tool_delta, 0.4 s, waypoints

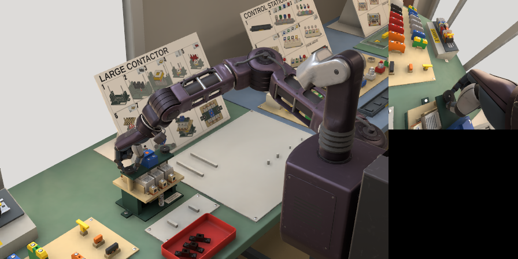R -169 851 1210, 0 100 -1, -100 0 6, 7, tips 9 25 103, 13 53 105, 6 37 53, -9 34 48, -18 34 44. Base. Camera 979, 0 52 85, 100 1 0

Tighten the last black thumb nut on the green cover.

R502500498500500500503t500496500i500503500m500500501r500500500l500500500 B500500500
